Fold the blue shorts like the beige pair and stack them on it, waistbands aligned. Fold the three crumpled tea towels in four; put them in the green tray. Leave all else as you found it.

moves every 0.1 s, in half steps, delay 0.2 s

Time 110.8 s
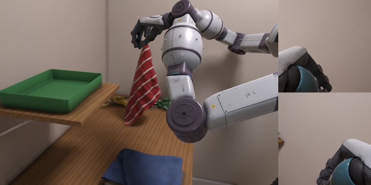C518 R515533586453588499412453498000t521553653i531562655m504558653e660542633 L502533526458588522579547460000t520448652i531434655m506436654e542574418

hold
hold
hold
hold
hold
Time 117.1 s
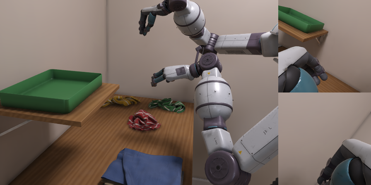C518 R508524576474592528437462568000t520551653i530565655m506564654e607543614 L531578533461559570588503547059t521482653i530402655m506403655e581620419

hold
L500500500
hold
hold
hold
R502508500500496500500t501500500i499501500m500502500 L500500498
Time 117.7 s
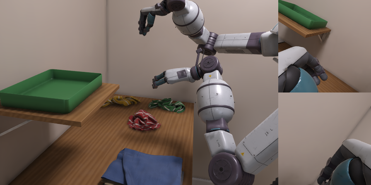C518 R508524576475593529440462570000t520551653i531565655m506564654e606541613 L532580534460557571587500549059t521482653i530402655m506403655e584622420

R506518503500492498500t501487501i500513501m500510500e522504514 L501500496
R509530508498488498500t502478501i501524501m500525502e535510520 L501500496498500500500
R511536510498484498500t501470500i500527500m500525501 L501498494498502500500
R512550512497478495500t500479499i499519499m500517499 L501500492498504500500
R514558513497474495500m500511499 L500502490498504500500
R518566513497470495500t500497500 L500502488496504499500
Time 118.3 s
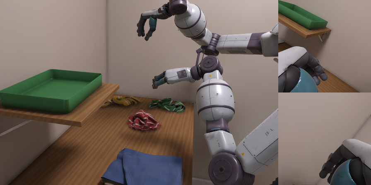C518 R509530577475593526433463565035t522531654i531586656m506585656e613544617 L532580533460558571587500549059t521482653i530402655m506403655e584622419

R520574514497468495500e589518537 L502502486496504497500
R520576514497466493500i500501500e593512536 L502502486496506497500
R520578512495466493500e592508532 L502502486
R519578509495466495500 L500502486498504500500
R519582509495466495500 L501506484496506499500
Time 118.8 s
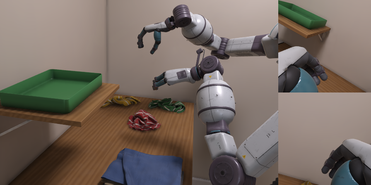C518 R514548580474595518416469545056t521520653i530596655m506596655e633549625 L532581530464560571589500545059t521482653i530402655m506403655e583622416

R519580507495466495500 L501504484496506499500
R517580505495466493500 L501502484496504497500
R516582503497466493500 L502504486496504497500
R514582500497466495500 L502504486496506499500e494496477
R514582498497466493500 L503506484498506500500e494494473
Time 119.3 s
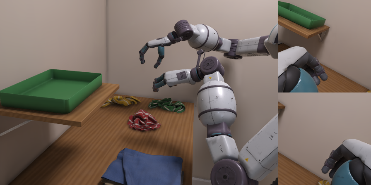C518 R519569581476597507405475518056t521520653i530596655m506596655e653550631 L533582526468563571591500541059t521482653i530402655m506403655e583622411

R515582496497466493500 L501506482498506500500
R513582494499464492500 L501506484496506497500
R513584492501464492500e508502499 L501506484496508497500
R514582490501464492500e504504499 L503508484496508499500
R516582490501464492500e500510498 L503510482496508499500
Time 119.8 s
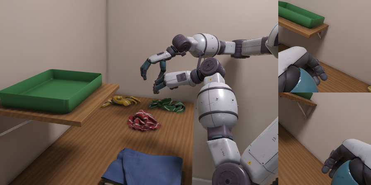C518 R523588580480598500402480491056t521520653i530596655m506596655e663550632 L533583522472565571593501537059t521482653i530402655m506403655e582621404

R518584489501464492500e495516495 L503512482496508499500
R518586487503464492500 L503512482496508497500
R516582487503464492500 L503510482496508497500
R519584485503464492500 L505516483496508497500
R516576487503468492500 L503514484496508499500
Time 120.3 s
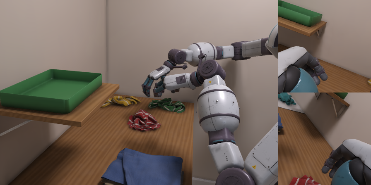C518 R528612577488599497411488456056t521520653i530596655m506596655e662553631 L534586517478568570596501529059t521482653i530402655m506403655e582620396

R516568487503472492500 L502510486496506499500
R512558488501476494500 L502510488498506500500
R510546489501480496500 L502510490498504500500
R509536493503484496500 L501506492498504500500
R507524495503490496500 L501502494
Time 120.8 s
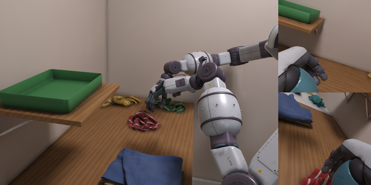C518 R532632573496600497426495433056t521520653i530596655m506596655e658561628 L536589514483570569597500523059t521482653i530402655m506403655e583619389

R503514496500494498500
hold
hold
hold
R500504500
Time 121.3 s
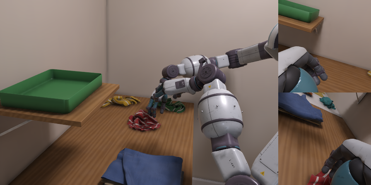C518 R534638572498600498432497427056t521520653i530596655m506596655e656564627 L536590512485571569598500521059t521482653i530402655m506403655e584619387

R500512498
R500520498500498500500
R500528498500496500500
R501532496500496500500
R499536494500496500500
R499534496500496500500
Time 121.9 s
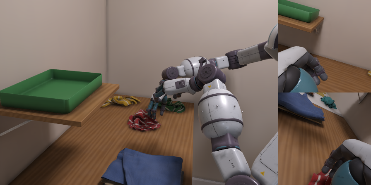C518 R534641572498600498433497426056t521520653i530596655m506596655e655566626 L536590512485571569598500521059t521482653i530402655m506403655e584619387

R500534498500494498500
R500534498
R499534496502496500500
R498534498502496500500
R498532500
